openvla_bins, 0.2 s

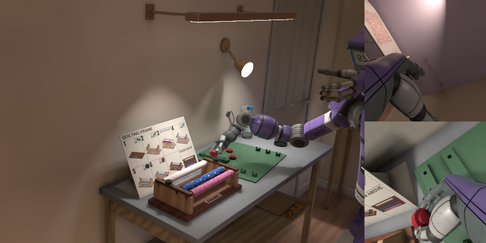R 157 151 1919, -47 63 -62, -43 45 78, 30, tips 15 23 124, 24 68 125, 6 68 125, -10 43 56. L 413 -121 1155, -98 -10 17, 20 -54 82, 96, tips 15 12 123, 21 -106 124, 4 -106 125, -13 -107 122. Base. Camera 805, 4 -95 -30

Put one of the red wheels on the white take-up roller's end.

128 137 106 92 140 141 41 128 128 128 128 128 128 128 128 128 128 128 128 128 128 128 128 128 128 255 128 128 128 128 128 128 128 128 128 128 128 128 128 128 128
